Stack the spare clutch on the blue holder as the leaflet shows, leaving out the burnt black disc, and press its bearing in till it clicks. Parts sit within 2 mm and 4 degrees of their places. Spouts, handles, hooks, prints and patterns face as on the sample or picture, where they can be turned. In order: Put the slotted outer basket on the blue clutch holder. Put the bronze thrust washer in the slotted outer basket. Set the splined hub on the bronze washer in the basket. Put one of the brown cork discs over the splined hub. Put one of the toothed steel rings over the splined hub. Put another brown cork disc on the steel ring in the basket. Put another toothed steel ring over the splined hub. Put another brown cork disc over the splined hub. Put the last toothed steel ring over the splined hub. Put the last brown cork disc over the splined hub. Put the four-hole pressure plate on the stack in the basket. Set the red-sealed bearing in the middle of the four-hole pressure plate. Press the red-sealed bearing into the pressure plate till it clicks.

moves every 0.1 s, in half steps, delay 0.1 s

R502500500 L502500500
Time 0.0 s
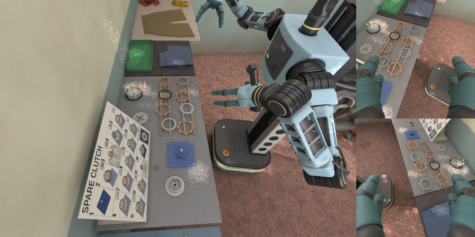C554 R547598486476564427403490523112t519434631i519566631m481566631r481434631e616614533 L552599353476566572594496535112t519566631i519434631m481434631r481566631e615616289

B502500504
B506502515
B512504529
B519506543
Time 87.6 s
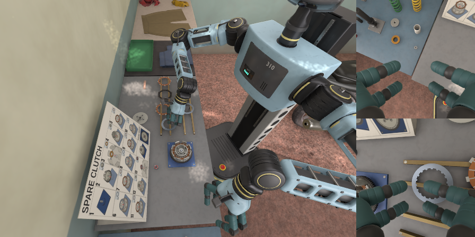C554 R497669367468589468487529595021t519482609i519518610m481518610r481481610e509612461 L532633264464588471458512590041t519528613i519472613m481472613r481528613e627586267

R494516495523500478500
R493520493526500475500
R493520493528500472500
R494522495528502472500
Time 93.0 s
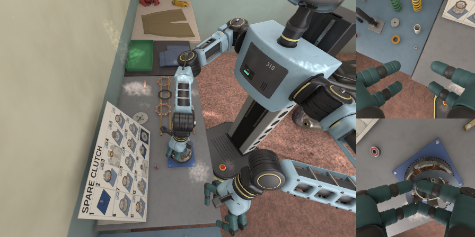C554 R506665325496600495554507584005t519489610i519510610m481506608r481495606e518607404 L532633264464588471458512590041t519528613i519472613m481472613r481528613e627586267

hold
R500508503496500510500
R500518503494502516500
R500522503494502516500
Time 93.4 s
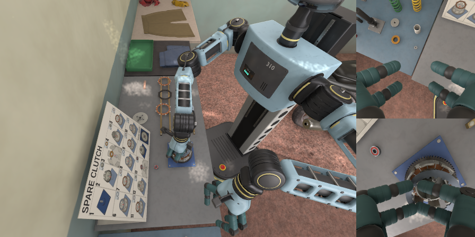C554 R506666325494600494554509584005t519489610i519510610m481506608r481495606e518608404 L532633264464588471458512590041t519528613i519472613m481472613r481528613e627586267

R502520504
hold
hold
R501500501
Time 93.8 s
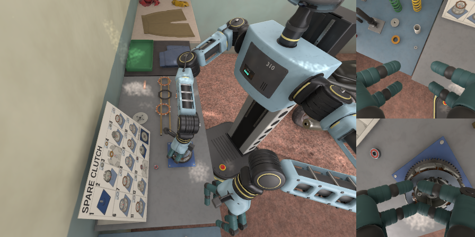C554 R505669325487599491554514583005t519489610i519510610m481506608r481495606e517610406 L532633264464588471458512590041t519528613i519472613m481472613r481528613e627586267

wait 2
Rm500492494
Rt500506495i500492494m500496496r500501499
Rt500500497i500500497m500503499r500494502
Rt500496499i500505499m500509501r500490504
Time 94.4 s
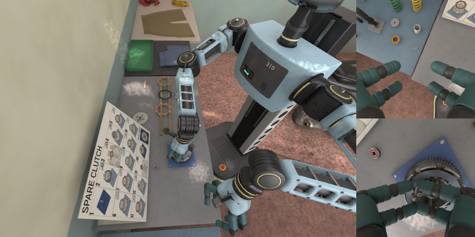C554 R506670325487599491554514583005t519489610i519510610m481507608r481494606e517610406 L532633264464588471458512590041t519528613i519472613m481472613r481528613e627586267

Rt500495499i500506499m500509501r500491503
R500498503t500495500i500506500m500509501r500492503
R500490503t500498500i500503500m500507501r500496501
R500480503r500499500
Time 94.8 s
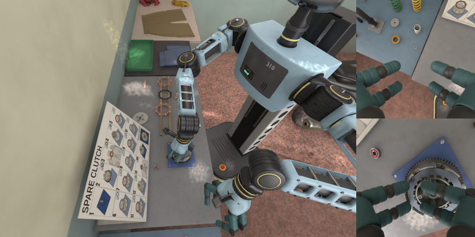C554 R505669325487599491554514583015t519484609i519515608m481515608r481485609e517610406 L532633264464588471458512590041t519528613i519472613m481472613r481528613e627586267

R500466503
R500458503m500499500
R500456503i500500501m500498500
R503462503m500497500
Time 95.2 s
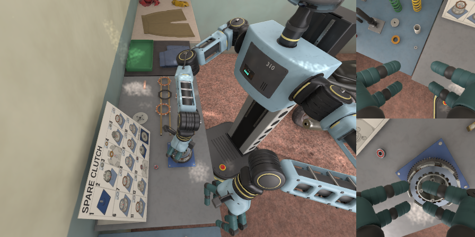C554 R505663325487599491554515583016t519484609i519516609m481518609r481484609e516608406 L532633264464588471458512590041t519528613i519472613m481472613r481528613e627586267

R500476503i500499500
Rm500499500
R501496501
hold
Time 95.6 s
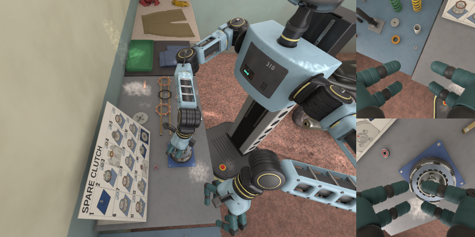C554 R505660325487599491554514583015t519484609i519516609m481516609r481484609e515605406 L532633264464588471458512590041t519528613i519472613m481472613r481528613e627586267

hold
R499502507506492505500t500494500i500506500m500506500r500494500
R496506510513482509500t500490501i500510501m500510501r500490501
R496508513518474516500
R496508513521470519500
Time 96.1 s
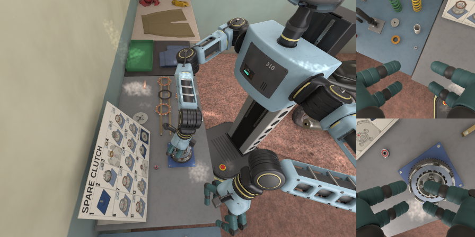C554 R505660325485599494549513586025t519479609i519520609m481520609r481480609e516605405 L532633264464588471458512590041t519528613i519472613m481472613r481528613e627586267

R498508514521470522500
R496510516521470525500
R498510517518470525500
R496508516517470523500
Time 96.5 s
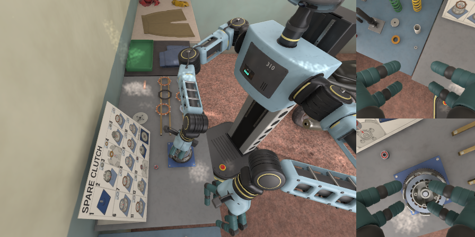C554 R504662328472596503531506595035t519474610i519525610m481525610r481475610e517603403 L532633264464588471458512590041t519528613i519472613m481472613r481528613e627586267

R498506514512476519500
R499506510509482514500
R499504507505490510500
hold
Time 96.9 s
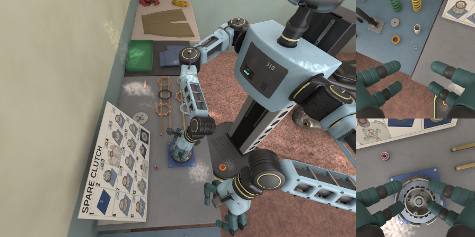C554 R503663330460591506515501599035t519474610i519525610m481525610r481475610e517602402 L532633264464588471458512590041t519528613i519472613m481472613r481528613e627586267

hold
hold
R500504503
R500510503
R501514501
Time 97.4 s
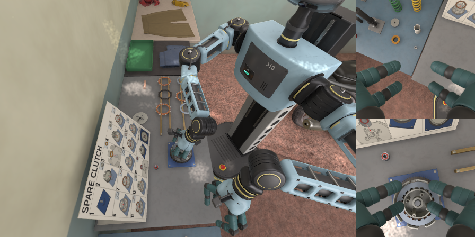C554 R503664330458591506513500599035t519474610i519525610m481525610r481475610e517602402 L532633264464588471458512590041t519528613i519472613m481472613r481528613e627586267

R503514503
R503514503
R502510504
R500506503
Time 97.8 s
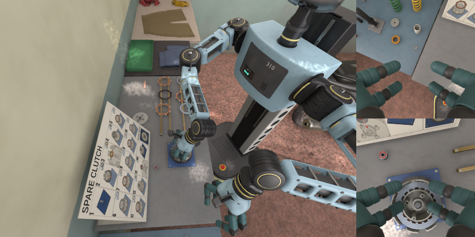C554 R503667330458591506513500599035t519474610i519525610m481525610r481475610e518604402 L532633264464588471458512590041t519528613i519472613m481472613r481528613e627586267

hold
hold
hold
R503498503
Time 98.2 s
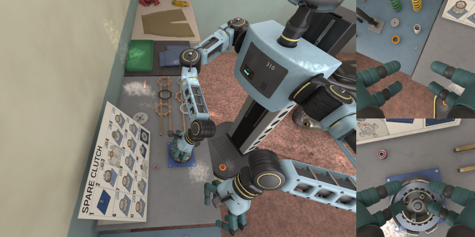C554 R503668330458591506513500599035t519474610i519525610m481525610r481475610e518604402 L532633264464588471458512590041t519528613i519472613m481472613r481528613e627586267

R504498501
R507498501
R507498501
R507500501
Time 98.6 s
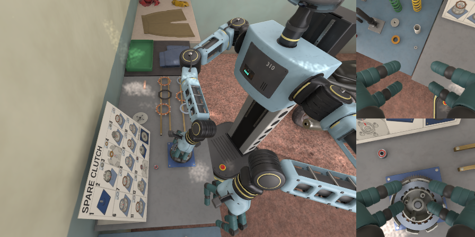C554 R504668330458591506513500599035t519474610i519525610m481525610r481475610e518604402 L532633264464588471458512590041t519528613i519472613m481472613r481528613e627586267

R506500503
hold
R503498503
hold
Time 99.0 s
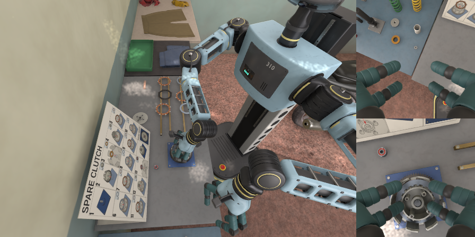C554 R504668330458591506513500599035t519474610i519525610m481525610r481474610e518604402 L532633264464588471458512590041t519528613i519472613m481472613r481528613e627586267

hold
hold
R504498501
hold
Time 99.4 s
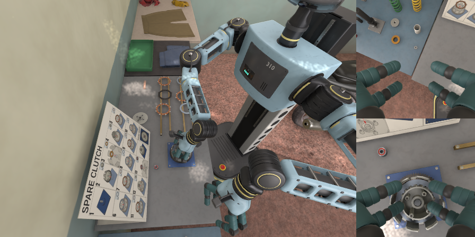C554 R504668330458591506513500599035t519474610i519525610m481525610r481474610e518604402 L532633264464588471458512590041t519528613i519472613m481472613r481528613e627586267

R506500503m500501500
R503500503
hold
hold
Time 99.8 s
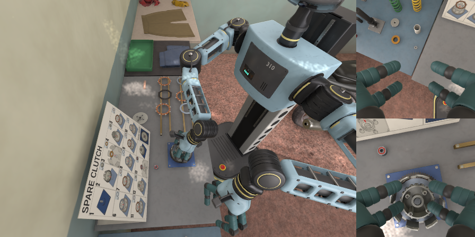C554 R505668330458591506513500599035t519474610i519525610m481526610r481474610e518604402 L532633264464588471458512590041t519528613i519472613m481472613r481528613e627586267

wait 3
R503498503500502500500
hold
R503496503
R501484501
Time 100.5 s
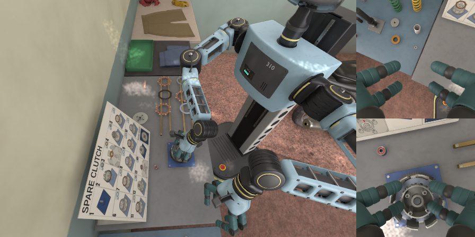C554 R505668330458591506514500599035t519474610i519525610m481526610r481474610e518604401 L532633264464588471458512590041t519528613i519472613m481472613r481528613e627586267

R500470503
R497456503
R497452503
R497464503
